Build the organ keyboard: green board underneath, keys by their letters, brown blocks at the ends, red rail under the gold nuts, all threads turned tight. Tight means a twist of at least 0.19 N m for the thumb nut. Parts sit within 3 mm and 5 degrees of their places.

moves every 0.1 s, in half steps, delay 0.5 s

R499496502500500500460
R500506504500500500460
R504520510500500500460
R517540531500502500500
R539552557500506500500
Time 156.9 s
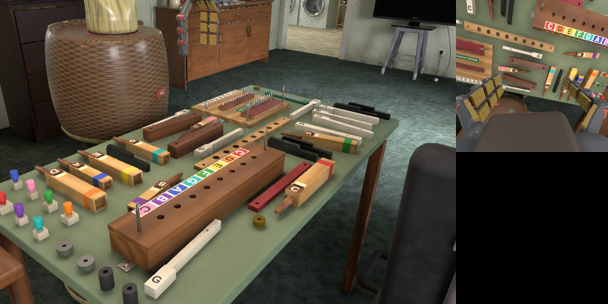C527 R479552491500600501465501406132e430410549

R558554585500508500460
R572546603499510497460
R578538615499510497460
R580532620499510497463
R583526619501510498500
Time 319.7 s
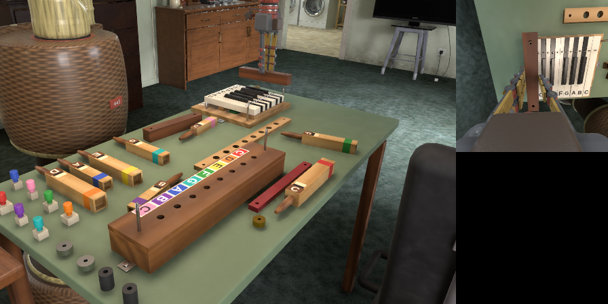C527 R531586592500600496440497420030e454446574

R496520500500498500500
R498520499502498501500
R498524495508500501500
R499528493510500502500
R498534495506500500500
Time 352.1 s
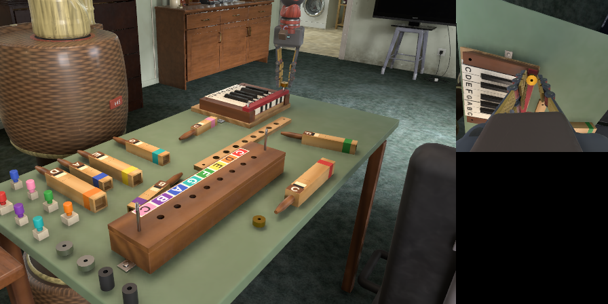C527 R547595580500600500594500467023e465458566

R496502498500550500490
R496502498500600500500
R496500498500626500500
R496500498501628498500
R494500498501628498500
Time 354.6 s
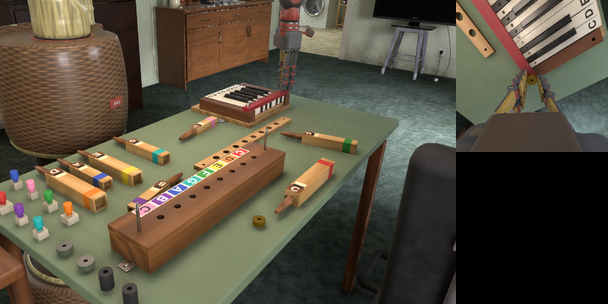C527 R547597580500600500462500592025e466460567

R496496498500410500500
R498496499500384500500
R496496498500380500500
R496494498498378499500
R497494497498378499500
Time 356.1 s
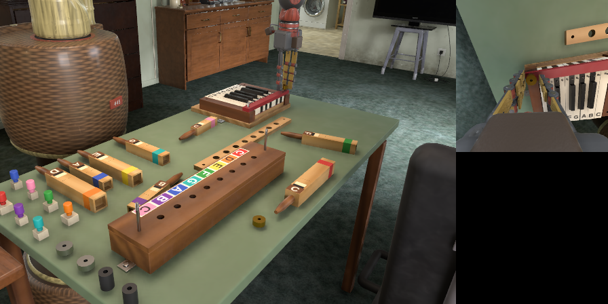C527 R546597580500600500439500421033e465460566

R498496499500378500500
R497496501498380499500
R497496501498380499500
R499494502498378499500
R498494499498378499500
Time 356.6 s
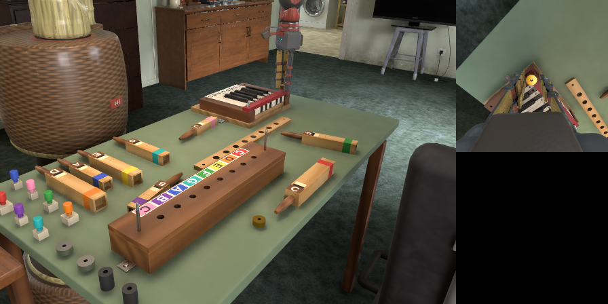C527 R547596580500600500539500408033e465460566

R497496501500378500500
R497496501500378500500
R497496501498378499500
R496496500498378499500
R496496500498386499482
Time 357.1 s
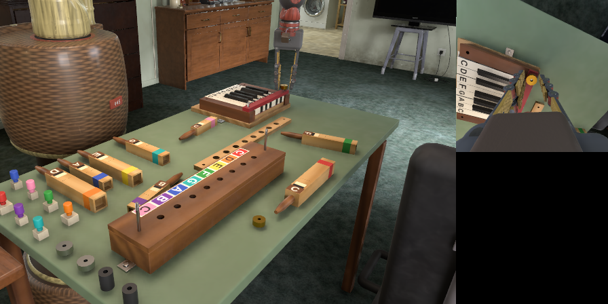C527 R547596580500600500600500499033e466460566

R496496498500426500500
R496496498500470500500
hold
hold
hold
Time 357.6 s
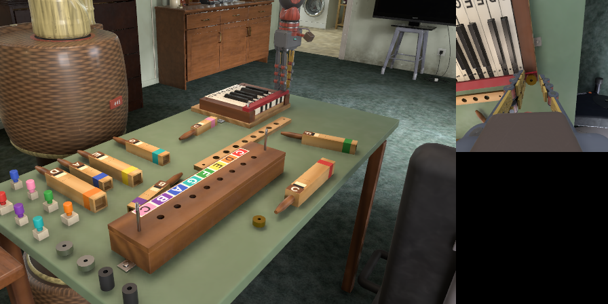C527 R547596580500600500551500586033e466459567

hold
hold
hold
hold
R500494500500546500500
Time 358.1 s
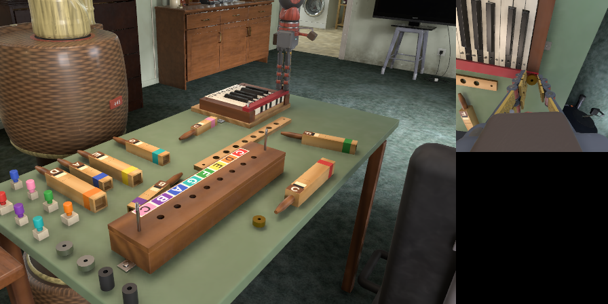C527 R547596580500600500539500592024e466459566

R500494500500594500500
R501494498503620499500
R499494497503622499500
R499494497503622499500
R499496497500622500500
R499496497501622498500
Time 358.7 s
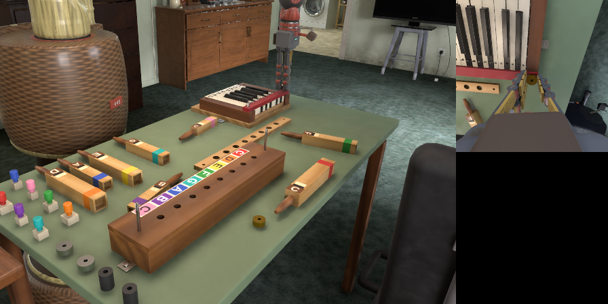C527 R547596580500600500565501576023e466460567

R499496497501622498500
R499496497503622499500
R497496497503622499500
R497496497501622498500
R497496497500622500500
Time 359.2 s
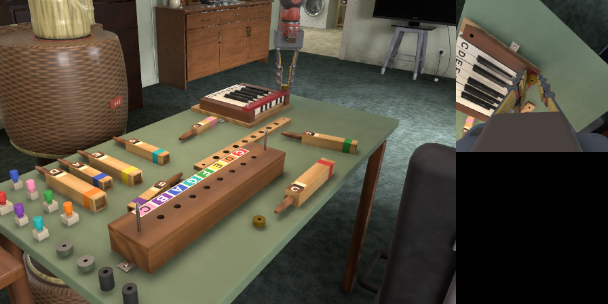C527 R547596580500600500598500481023e466460566

R497496497500622500500
R497496497501622498500
R496496498501622498500
R496496498503622499500
R496496498503622499500
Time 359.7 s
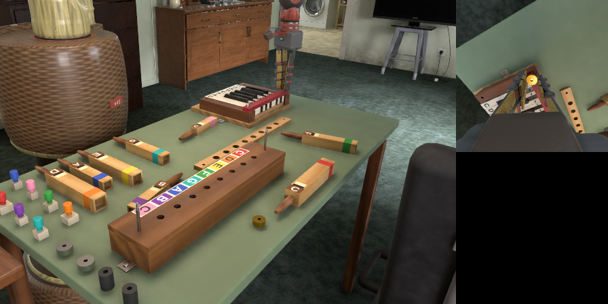C527 R547596580500600500532500405023e466460566

R496496498503622499500
R496494498501622498500
R496494498501622498500
R496494498503622499500
R496494500503622499500
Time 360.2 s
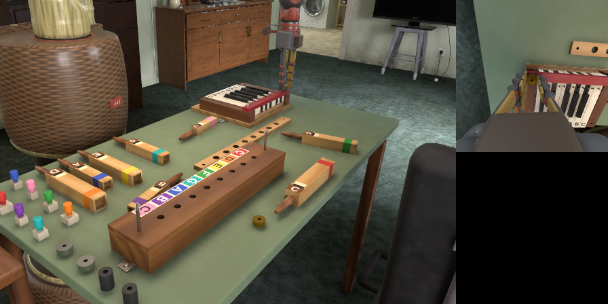C527 R547596580500600500433500426023e466459566

R496494500501620498500
R496494500500620500500
R496494500500622500500
R497494501502614501510
R496494500502576501500
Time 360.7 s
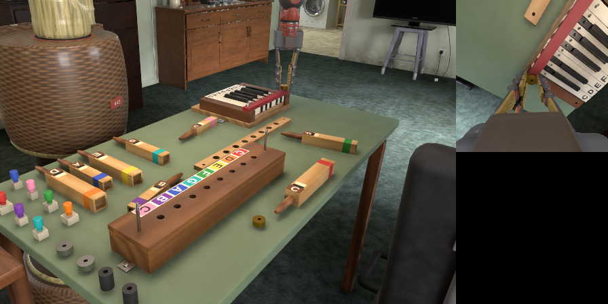C527 R547596580500600500401500512023e466459566

hold
hold
R496494500
hold
hold
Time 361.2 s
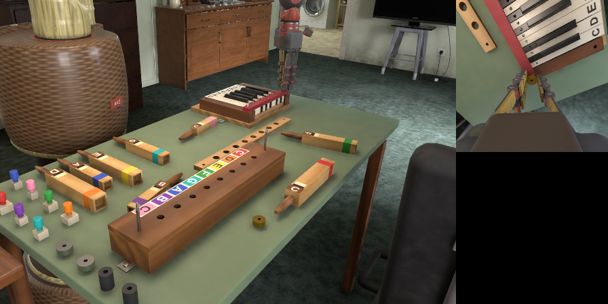C527 R547596580500600500460500592023e466459566

hold
Re501518503
R498498499
R498498499500492500500
R499496497499454497500
R496496498498410499500
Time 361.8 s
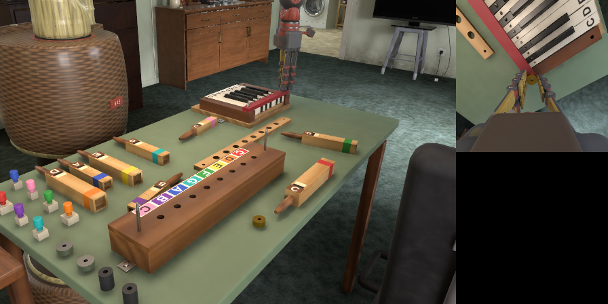C527 R547596580500600500463500593031e466459566

R494496498500384500500
R496496498500378500500
R497496497500378500500
R496494498498378499500
R497496497498378499500
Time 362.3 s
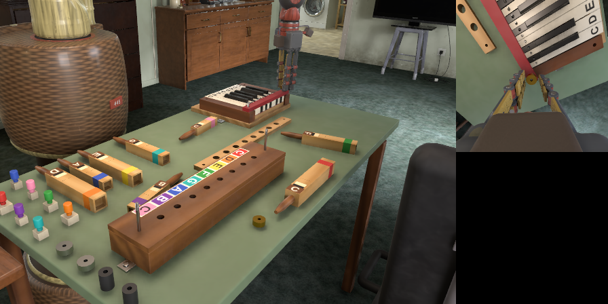C527 R547596580500600500437500577033e465460566

R497496497498378499500
R499496497500380500500
R499496497499380502500
R499496497499378502500
R498496499498378499500
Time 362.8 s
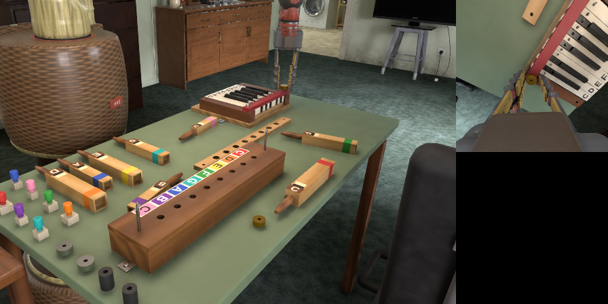C527 R546596580500600500402500483033e465459566

R498494499498378499500
R498496499500378500500
R501496498500378500500
R499496497500380500500
R498496499498380499500
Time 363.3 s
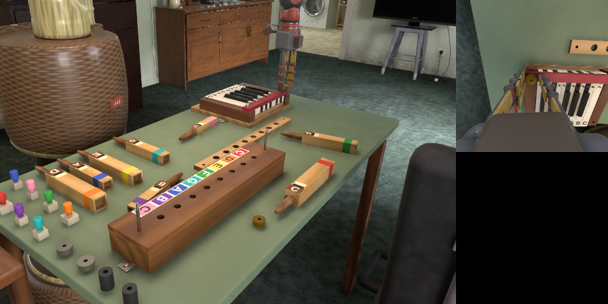C527 R547596580499600500457500410033e466460566

R497496501498378499500
R497496501498378499500
R498496499500378500500
R498496499500378500500
R498496499498378499500
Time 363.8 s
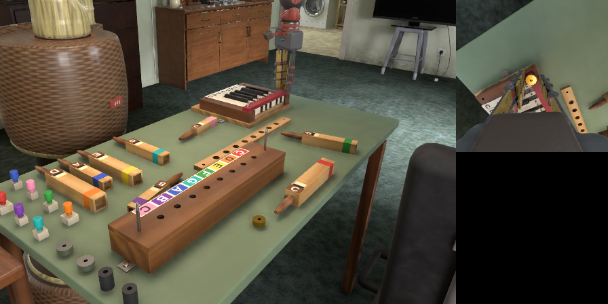C527 R547596580500600500565500424033e466460566

R497496501498380499500
R497496503498380499500
R497496501500378500500
R496496500500386500482
R496496498500426500500
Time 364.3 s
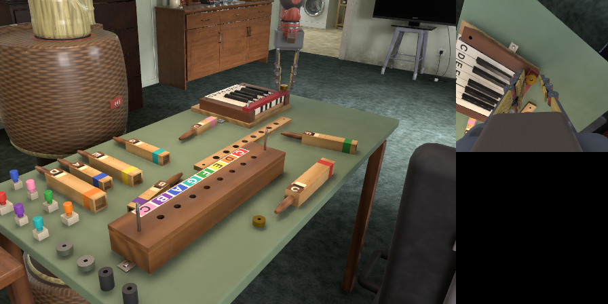C527 R547596580500600500600500510033e466460566

R496496498500468500500
hold
hold
hold
hold
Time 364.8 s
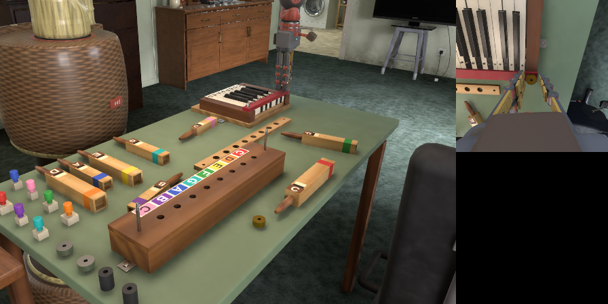C527 R547596580500600500545500590033e466460566

hold
hold
hold
R498496499500548500490
R498496499500594500500
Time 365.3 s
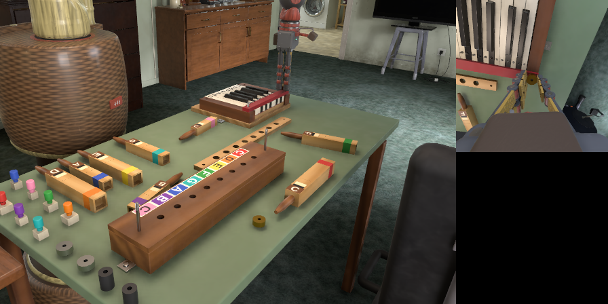C527 R547596580500600500539500592023e466460566

R498496499501620498500
R498496499501622498500
R499496497501622498500
R499496497503622499500
R499496497503622499500
R499496497503622499500
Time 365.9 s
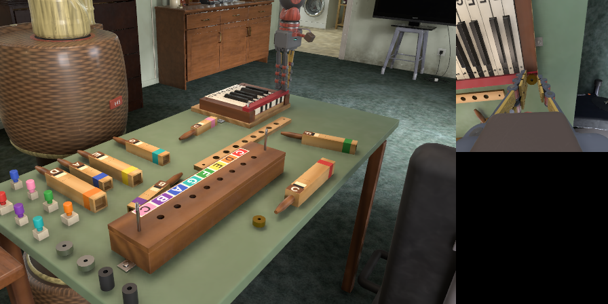C527 R547596580500600500579500561023e466460566

R499496497501622498500
R499496497501622498500
R499496497501622498500
R497496497501622498500
R497496497501620498500
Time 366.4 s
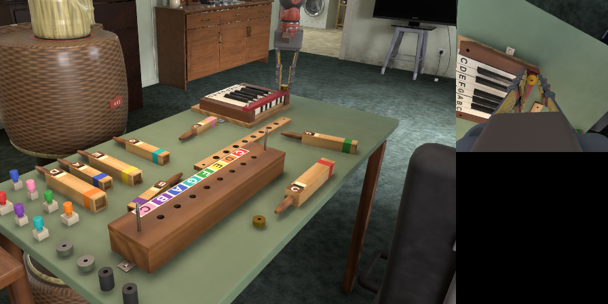C527 R547596580500600500592500461023e466460566

R497496497501620498500
R497496497501622498500
R497496497501622498500
R497496497501622498500
R496496498501622498500
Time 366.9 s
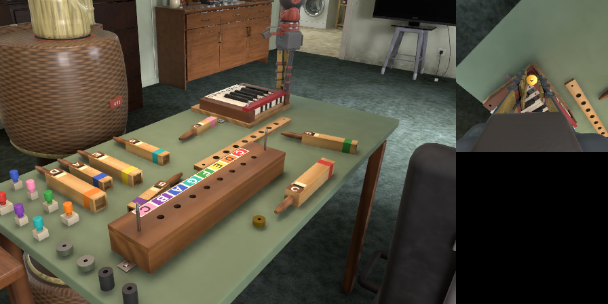C527 R547597580500600500511500401023e466460566

R496496498501622498500
R496496498501622498500
R496496498501622498500
R496496498501622498500
R496496498501622498500
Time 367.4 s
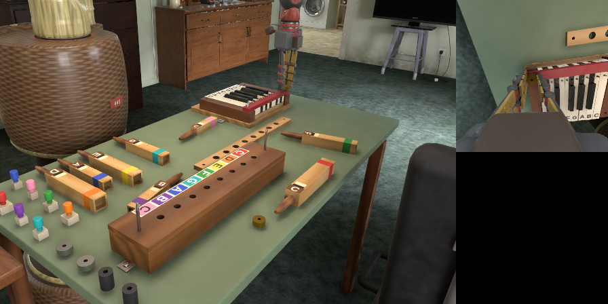C527 R547597580499600500419499441023e466460566

R496496498501622498500
R496496498501622498500
R498496499501614498510
R496496498501574498500
R496496498501530498500
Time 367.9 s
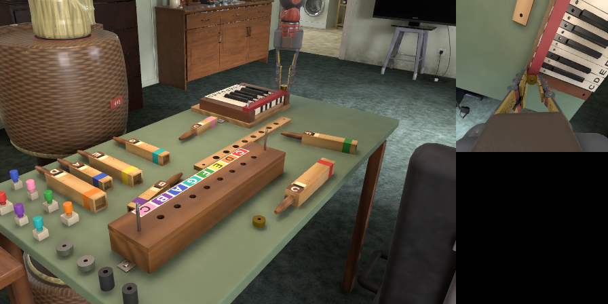C527 R547597580499600500409499542023e466460566

R496496500500506500500
hold
hold
R498496499500492500500
R498496499500452500500
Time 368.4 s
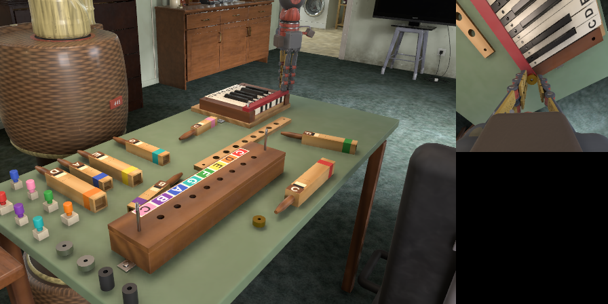C527 R547597580500600500462500593028e466459566

R496496498500410500500
R496496498500384500500
R497494497498378499500
R497494497498378499500
R496496498500378500500
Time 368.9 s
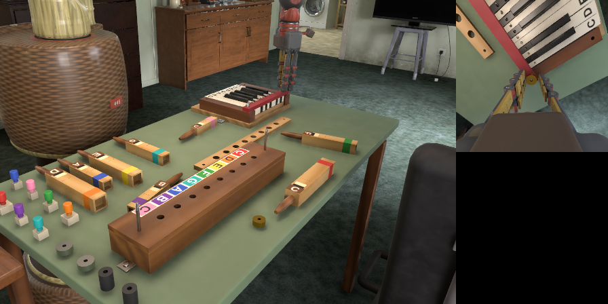C527 R547597580500600500459500591033e466460566

R496498498500378500500
R497498497500378500500
R497496497500380500500
R497494497500380500500
R499496497498378499500
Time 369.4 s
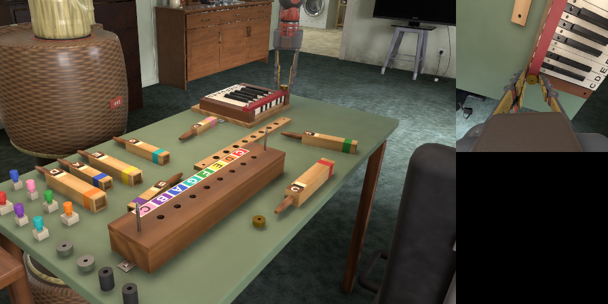C527 R547596580500600500400500504033e466459566

R499496497498378499500
R498496499498378499500
R498496499500378500500
R498496499498378499500
R499496497498380499500
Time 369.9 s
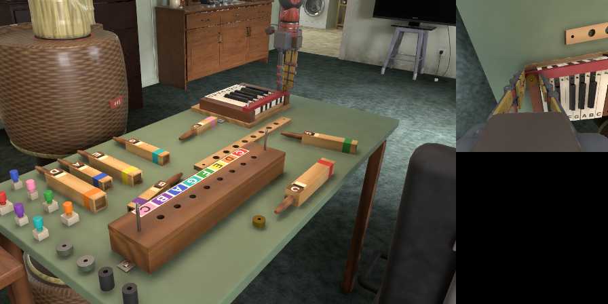C527 R547596580500600500439500421033e466459566

R498496499498380499500
R498496499499378502500
R500496500497378501500
R500496500498378499500
R497496501500378500500
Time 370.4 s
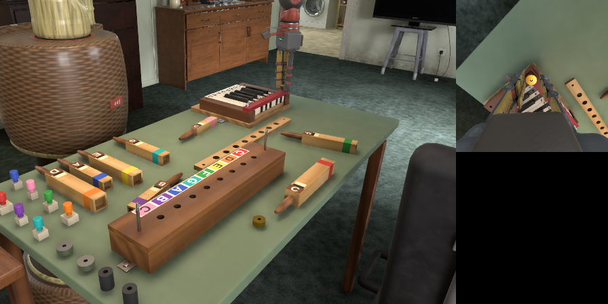C527 R547597580500600500548500412033e466459566

R497494501500378500500
R497494501500380500500
R497494501498380499500
R496496500498378499500
R496496500500386500482
